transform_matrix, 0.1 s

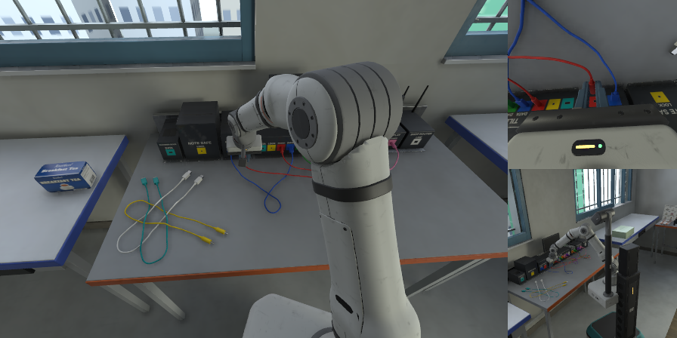R 543 380 62, 32 13 -94, -37 93 0, 11. Base. Head 17 46. Camera 0 174 603, 66 21 -72, 30 -95 0
matrix: -0.875 -0.367 0.316 0.543 -0.344 0.930 0.126 0.380 -0.340 0.002 -0.940 0.062; gripper: 0.011
base: 0.000 0.000 0.000
head: 0.304 0.800

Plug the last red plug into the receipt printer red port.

matrix: -0.875 -0.367 0.317 0.553 -0.344 0.930 0.129 0.385 -0.342 0.004 -0.940 0.054; gripper: 0.000
